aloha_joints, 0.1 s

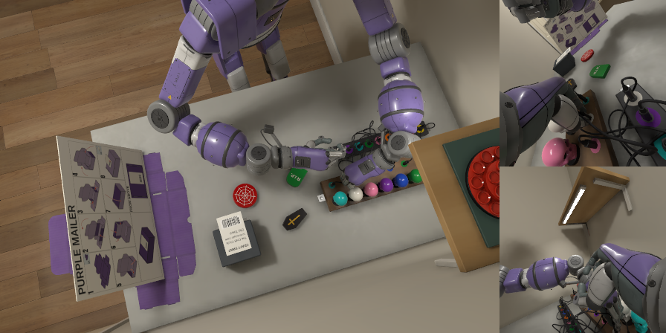R joints 24 44 -16 114 120 -30 -26, 443 -86 218, 6 92 -39, 82 18 54, 11, tips 18 29 106, 18 65 108, 6 44 74, -10 40 66. L joints 75 7 -54 54 82 -69 -77, 542 -66 47, 10 -11 -99, 22 97 -8, 0, tips 14 -36 124, 16 -58 125, 7 -44 67, -10 -41 61. Torso joints 466. Base. Camera 534 -462 1181, -18 15 -97, 60 80 1
[1.309, 0.114, -0.946, 0.941, 1.423, -1.201, -1.345, 0.00, 0.014, -0.036, 0.124, 0.016, -0.058, 0.125, 0.007, -0.044, 0.067, -0.010, -0.041, 0.061, 0.418, 0.773, -0.279, 1.987, 2.094, -0.526, -0.451, 0.11, 0.018, 0.029, 0.106, 0.018, 0.065, 0.108, 0.006, 0.044, 0.074, -0.010, 0.040, 0.066, 0.466, 0.000, 0.000, 0.000]

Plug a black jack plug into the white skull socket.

[1.310, 0.114, -0.945, 0.940, 1.424, -1.200, -1.347, 0.15, 0.016, -0.025, 0.124, 0.015, -0.068, 0.125, 0.006, -0.044, 0.074, -0.010, -0.040, 0.065, 0.418, 0.772, -0.278, 1.985, 2.095, -0.528, -0.453, 0.11, 0.018, 0.028, 0.106, 0.018, 0.065, 0.108, 0.006, 0.044, 0.074, -0.010, 0.041, 0.065, 0.466, 0.000, 0.000, 0.000]
